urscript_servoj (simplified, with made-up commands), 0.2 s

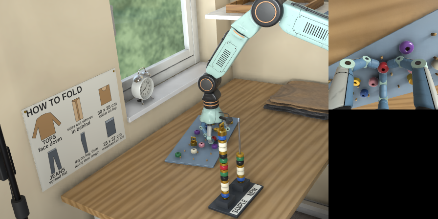R joints -9 53 86 -2 34 -37, 536 91 8, 0 0 -100, 68 73 0, 19, tips 0 -18 132, 15 9 132, -15 8 132. Torso joints 283. Base. Camera -259 1373 817, 57 -72 -40, -80 -59 -10
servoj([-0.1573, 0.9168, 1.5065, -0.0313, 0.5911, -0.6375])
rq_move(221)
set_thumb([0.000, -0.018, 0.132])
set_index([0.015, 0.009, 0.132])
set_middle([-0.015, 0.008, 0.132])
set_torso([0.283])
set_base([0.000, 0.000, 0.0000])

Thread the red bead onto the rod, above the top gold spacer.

servoj([-0.1613, 0.8768, 1.5258, -0.0316, 0.6122, -0.6337])
rq_move(248)
set_thumb([0.000, -0.015, 0.131])
set_index([0.010, 0.006, 0.129])
set_middle([-0.011, 0.006, 0.130])
set_base([0.000, 0.000, -0.0001])
